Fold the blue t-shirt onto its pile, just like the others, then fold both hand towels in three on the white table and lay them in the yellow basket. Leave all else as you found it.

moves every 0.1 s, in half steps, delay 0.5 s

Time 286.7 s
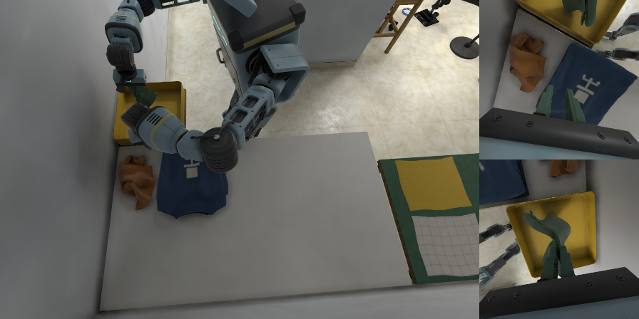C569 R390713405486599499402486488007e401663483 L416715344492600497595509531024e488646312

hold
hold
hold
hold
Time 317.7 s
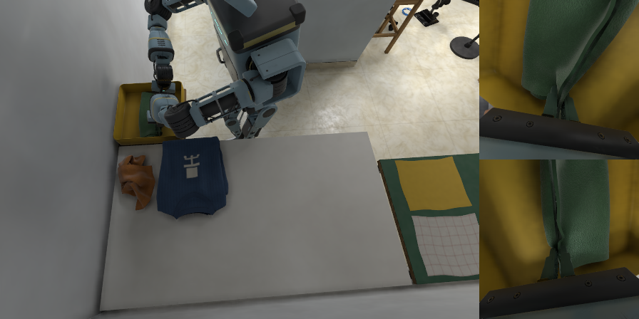C569 R396771438469595496406468490007e407693513 L395772394465593489590536524008e452675352

R514496504503500488500 L513492500503508488500
R507496503503500493500 L509496500503504493500
R504498502502500496500
hold
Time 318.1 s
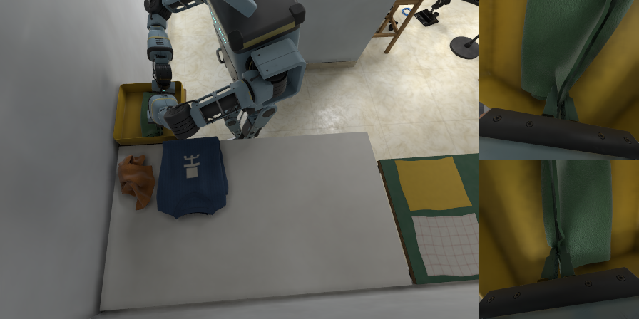C569 R399771439476597497403476490007e406693513 L398771394472596493594529520008e453673350

hold
R503500503502500496540 L505500498500502496540
R507500503503500495540 L512500499502504492540
R513498501503500495536 L518498499502504490539
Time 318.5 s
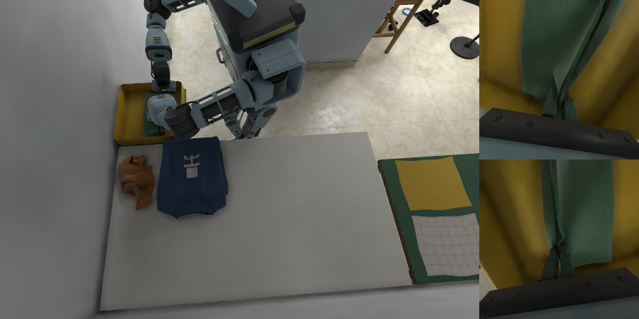C569 R401770439481598498402481490007e406692513 L400770395476597496595524518008e453673349

R515496500501500494500 L520496500502504490500
R517496501502500492500 L519496502501506489500
R515494500502500492500 L518494504501506489500
R513490500501500494500 L518492504502504492500
R511488501501500494500 L517488501502502492500
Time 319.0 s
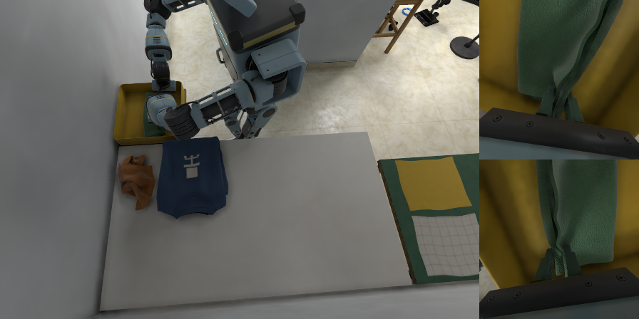C569 R402770439483599498402483490029e406692513 L401770395479598496596522517027e454672348

R509486500501500494500e496488500 L513486500502502492500
R508484502501500494500 L512482499501502494500
R506484501 L509482500500500496500
R504484502 L504484500500500496500
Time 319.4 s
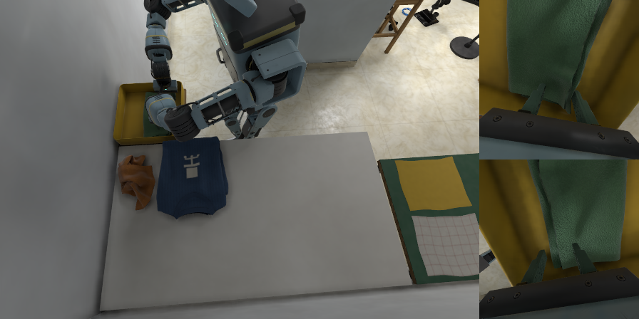C569 R405769439489599500401489489051e406692513 L405769395486599498598514513052e454672347

R502484501 L502484501
R500484500 L502482501e498482499
R501482498 L502482501
R501480498 L502482501501500498500
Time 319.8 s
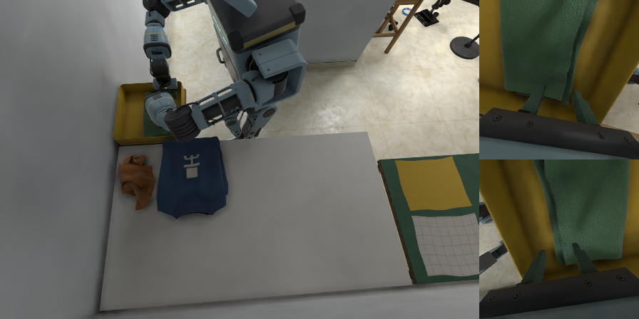C569 R407766439493600500401493489051e405690513 L408766395491600499599509512052e455670346

R502480501 L502482501
R502482501 L500480500
R500484500 L500484500
R498488499 L501488498
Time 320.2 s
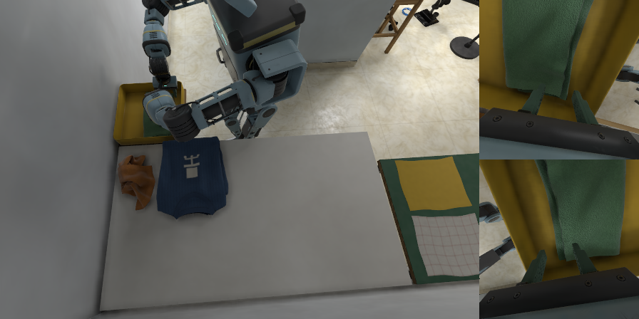C569 R408763440494600500401494489051e405689514 L409762395493600499599507512052e455667345

hold
hold
hold
R500482500500502500500 L500482500
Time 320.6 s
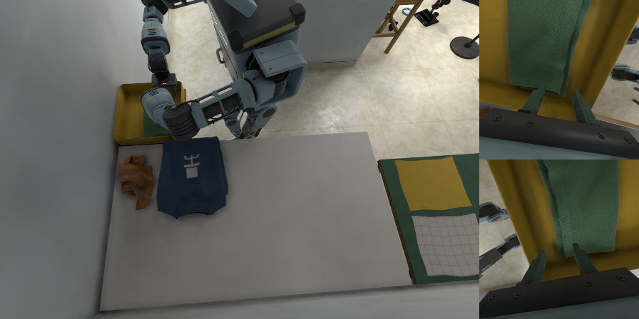C569 R408758440493600500401494489051e404687515 L409758395494600499599506512052e455664344

R500460500 L502460501500498500500
R497438501500504500500 L503434497500496500500
R497430503500506500500 L508424497500496500500
R497432503500506500500e492462507 L511422496500496500500
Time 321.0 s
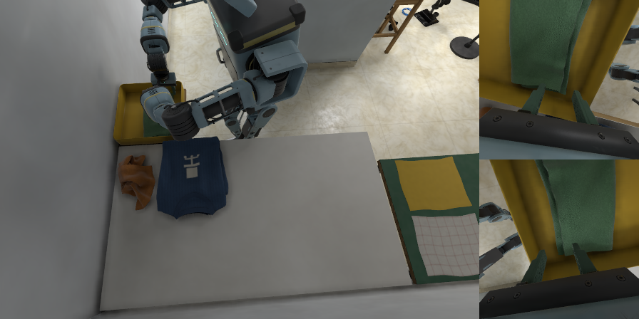C569 R408757440494600500401494489051e404686515 L409756395494600499599506512052e455663344

R497442503500506500500e493466506 L514428493498494499500
R496452505500508500500e495474506 L518434489497490501500
R493460506499510497500 L521440483499486502500
R492462507499510497500 L529444476499484502500
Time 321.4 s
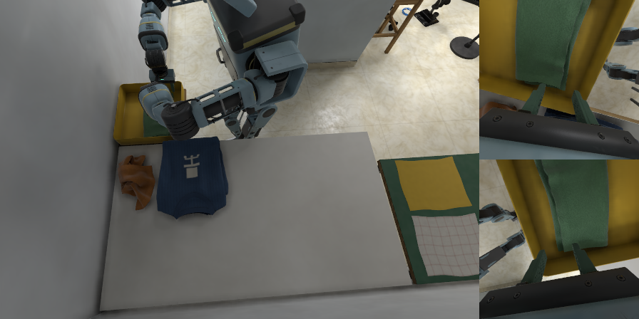C569 R408749440493600500401493491051e403683515 L410749395494600499599506513052e456658342

R491466509501510498500 L534444469499484502500e538454467
R491470509501510498500 L542448462498484504500
R489472510501510498500 L548450454498484504500
R488476512501510498500 L553456447499484502500
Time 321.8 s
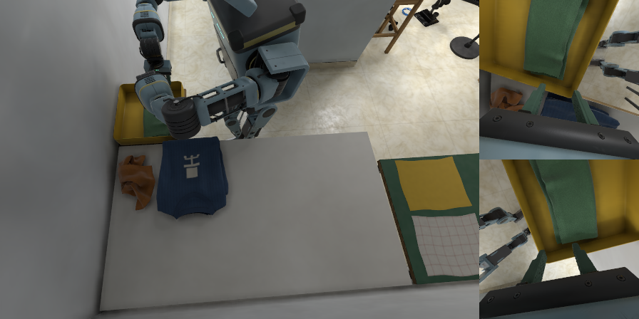C569 R407736440493600500400493496051e402676517 L413733393493600498598507518052e460648338

R487478514500510500500 L557458443499484502500
R486482516501510498500 L565464435499484502500
R486488516501510498500 L566468434499486502500e586484447
R490494513498508499500 L557478445499488502500e576488460
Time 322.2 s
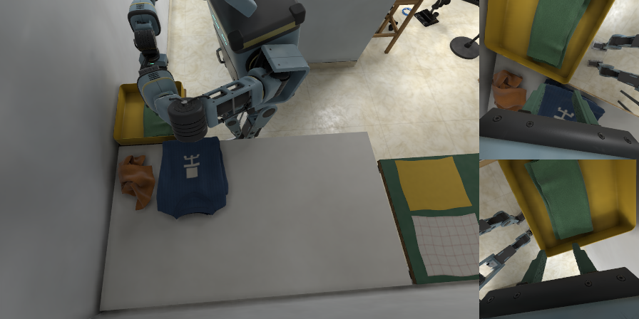C569 R405729442495600500400495504051e402672519 L420720387491600497595510529052e467639331

R491498509498506499500 L541486459499490502500
R493498506 L521492479
L508500493
hold
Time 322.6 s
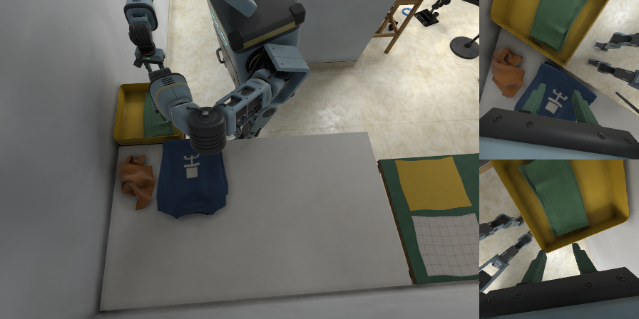C569 R402724445496600501401496511051e402670522 L433711375489599495591512541052e483634319

hold
B500500501
B500501506
B500502516
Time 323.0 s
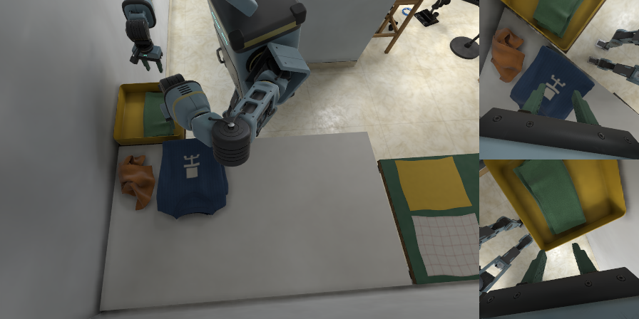C569 R401723447497600500401497516051e403670524 L442708366487599494587514547052e496632312

B500504529
B501506541
B501507551
R501500498 B501508560
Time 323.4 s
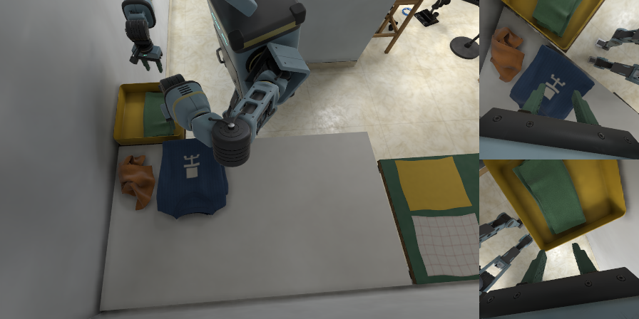C569 R400723447497600500401497516051e403670524 L442708366488599494587514547052e496633312

B500509567
B500510573
B501510576
B501511578
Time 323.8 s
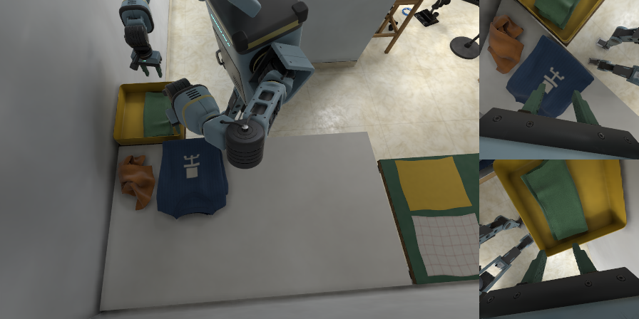C569 R401723437497600500400497508051e397670514 L449708359488599493583514553052e507633310

B501511577
B500510575
B500509571
B501509565
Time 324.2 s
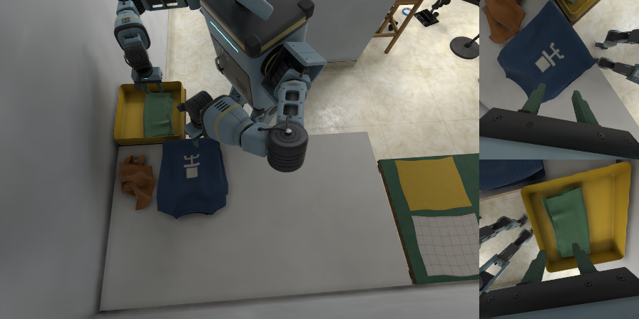C569 R406723413497600499401497488051e387670488 L468708346490599491571514569052e534633309

B501508557
B501507548
B500505537
B500503526
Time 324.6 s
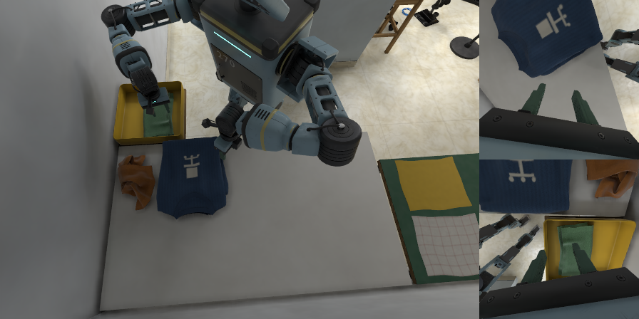C569 R419723383497600499407497463051e382670447 L496708334493599489551514585052e573633316

B500502514
hold
hold
hold
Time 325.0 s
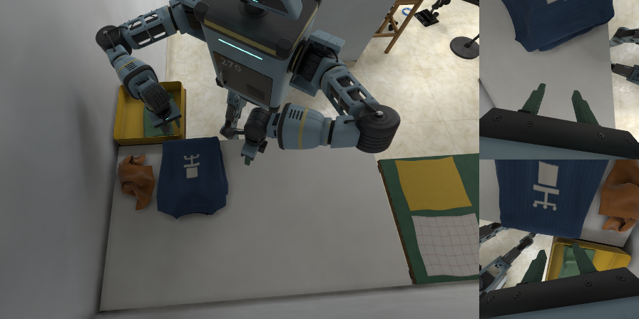C569 R431723366497600498414497449051e383670425 L515708330495599488537514592052e592633325

hold
hold
hold
R485500489500502500486
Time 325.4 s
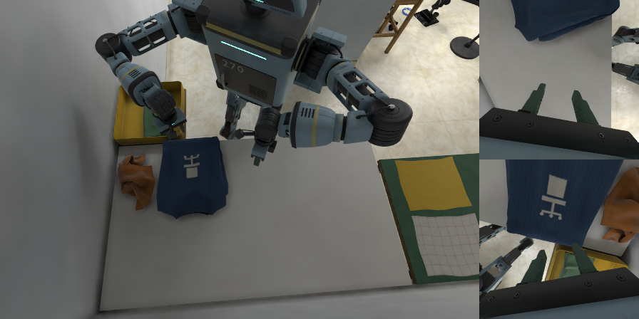C569 R434723363497600498416497446051e384670421 L520708330495599487534514593052e596633326

R464502476500504500500
R446506464500506500500
R434512456502508499500
R431518455501510497500
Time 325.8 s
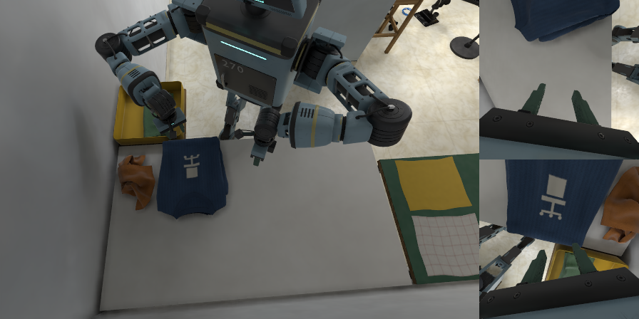C569 R434723363497600498416497446051e384670422 L520708330495599487534514593052e595633326

R434522456499510498500
R437526459500510500500
R442528461500510500500
R447532466500508500500
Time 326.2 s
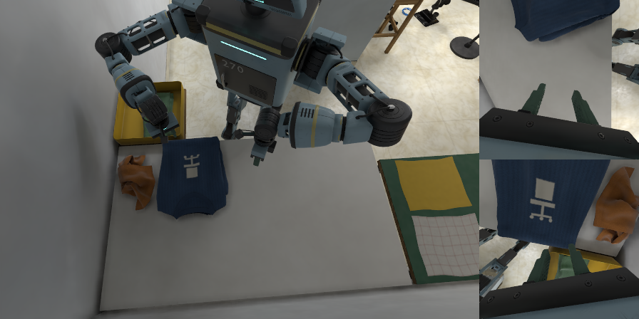C569 R425724357498600498414497449037e384670422 L520708330495599487534514593052e595633326

R452536468500508500500
R455538471500510500500e510508483
R459540474500510500500
R462542477500510500500
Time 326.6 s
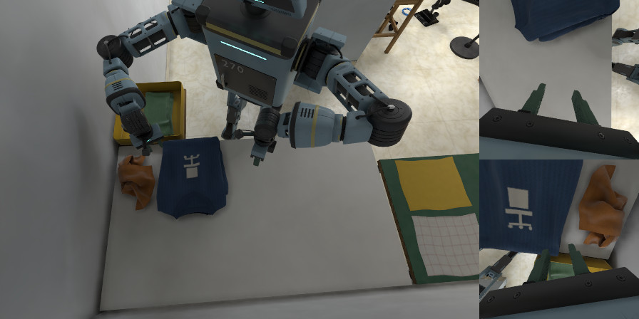C569 R410729347499600500410499456037e385672420 L520708330495599487534514593052e595632326

R467546479500510500500
R471556482500508500500
R476564484498508501500
R483558490498508501500
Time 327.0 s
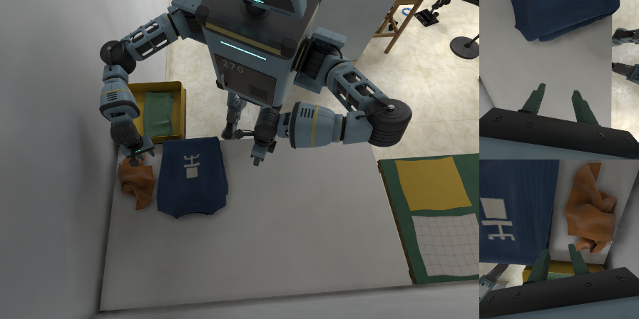C569 R400738341500600500407500462037e387675416 L520708330495599487534514593052e595633326

R489542494
R494522496500502500500
hold
hold
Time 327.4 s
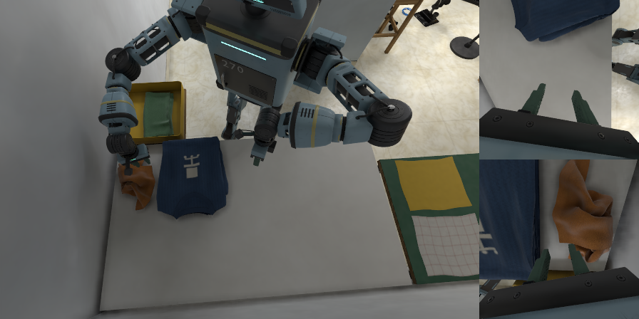C569 R394748337500600501405500467037e390678413 L520708330495599487534514593052e595633326

hold
R498506501500502500497
R498512501
R498518501
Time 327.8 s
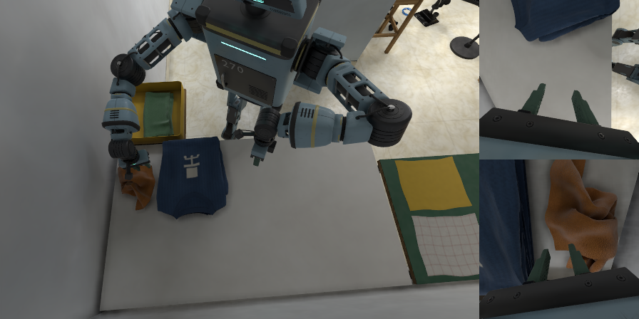C569 R392755336500600500404500471037e393683411 L520708330495599487534514593052e595633326

R496522502
R496526502500502500500
R496528502
R496528502498502501500
R496526502498502501500
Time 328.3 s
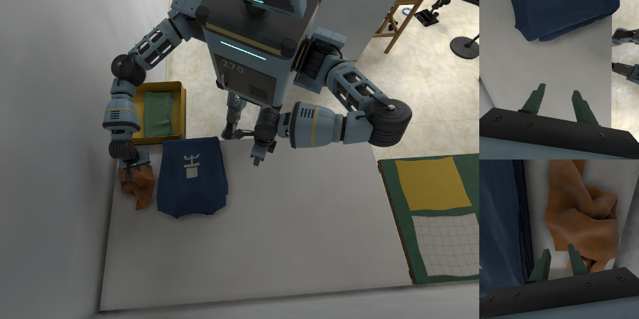C569 R392757336500600500404500471034e394684411 L520708330495599487534514593052e595633326

R496526502500502500500
R498526501500502500500
R496522502
R498514501500502500500e507500495
